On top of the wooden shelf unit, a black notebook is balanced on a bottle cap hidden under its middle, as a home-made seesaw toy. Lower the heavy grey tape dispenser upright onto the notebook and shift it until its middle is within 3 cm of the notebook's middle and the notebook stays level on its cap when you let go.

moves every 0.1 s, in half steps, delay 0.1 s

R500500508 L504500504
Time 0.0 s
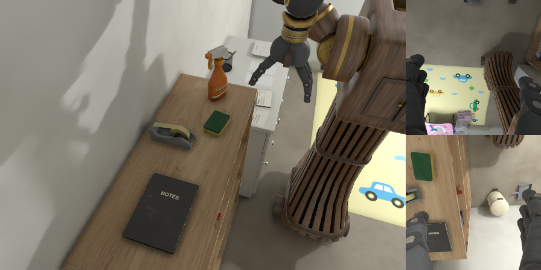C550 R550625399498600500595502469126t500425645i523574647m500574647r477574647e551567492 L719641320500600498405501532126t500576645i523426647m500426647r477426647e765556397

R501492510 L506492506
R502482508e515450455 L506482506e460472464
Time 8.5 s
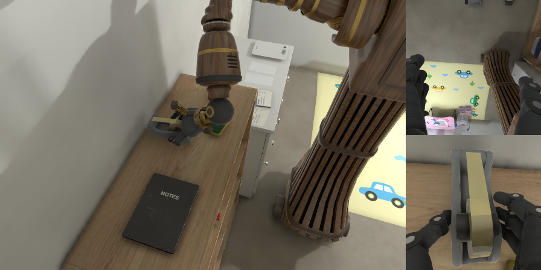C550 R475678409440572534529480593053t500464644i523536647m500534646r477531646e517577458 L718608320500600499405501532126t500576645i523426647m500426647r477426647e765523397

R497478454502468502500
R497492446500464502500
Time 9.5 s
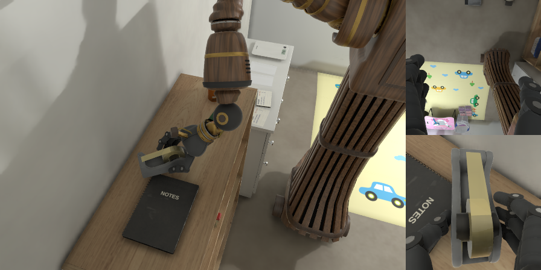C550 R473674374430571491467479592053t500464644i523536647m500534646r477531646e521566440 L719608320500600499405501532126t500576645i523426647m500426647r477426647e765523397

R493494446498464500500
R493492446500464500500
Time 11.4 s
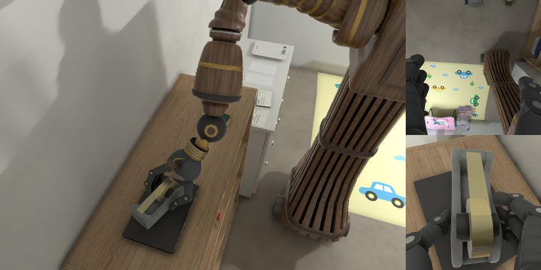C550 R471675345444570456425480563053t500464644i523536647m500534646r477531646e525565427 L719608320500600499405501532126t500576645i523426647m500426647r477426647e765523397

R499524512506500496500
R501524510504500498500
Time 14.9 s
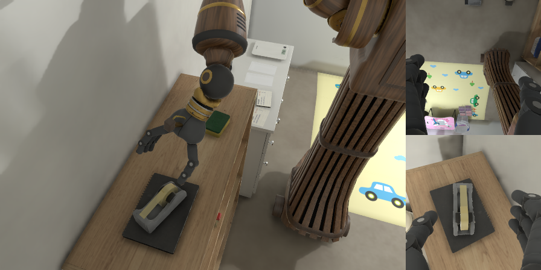C550 R475644351446573459425479562104t500438645i523560647m500561647r477560647e523559456 L719608320500600499405501532126t500576645i523426647m500426647r477426647e765523397

hold
R497500514
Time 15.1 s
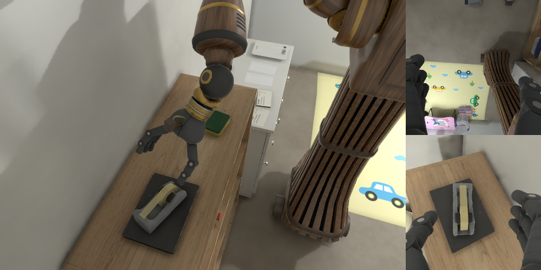C550 R475644351446573459425479562104t500438645i523560647m500561647r477560647e523559456 L719608320500600499405501532126t500576645i523426647m500426647r477426647e765523397

hold
hold
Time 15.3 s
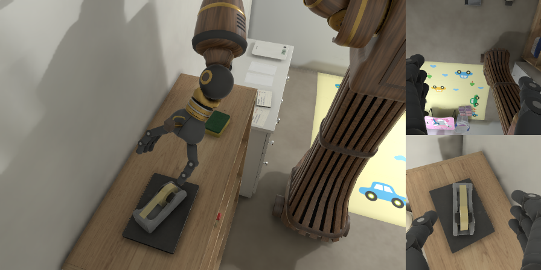C550 R474644351446573459425479562104t500438645i523560647m500561647r477560647e523558455 L719608320500600499405501532126t500576645i523426647m500426647r477426647e765523397

hold
hold
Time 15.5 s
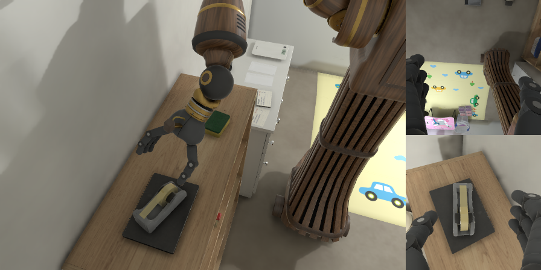C550 R474644351446573459425479562104t500438645i523560647m500561647r477560647e523558455 L719608320500600499405501532126t500576645i523426647m500426647r477426647e765523397

hold
hold
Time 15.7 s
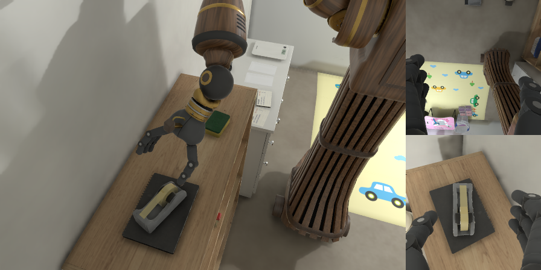C550 R474644351446573459425479562104t500438645i523560647m500561647r477560647e523558455 L719608320500600499405501532126t500576645i523426647m500426647r477426647e765523397

hold
hold
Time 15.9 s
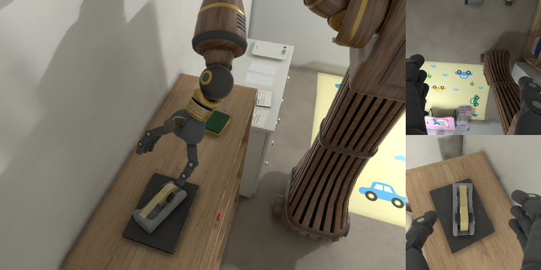C550 R474644351446573459425479562104t500438645i523560647m500561647r477560647e523558455 L719608320500600499405501532126t500576645i523426647m500426647r477426647e765523397

hold
hold
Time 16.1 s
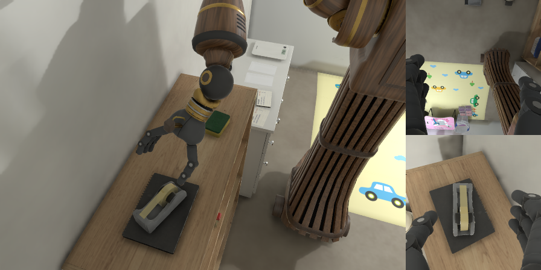C550 R474644351446573459425479562104t500438645i523560647m500561647r477560647e523558455 L719608320500600499405501532126t500576645i523426647m500426647r477426647e765523397

done
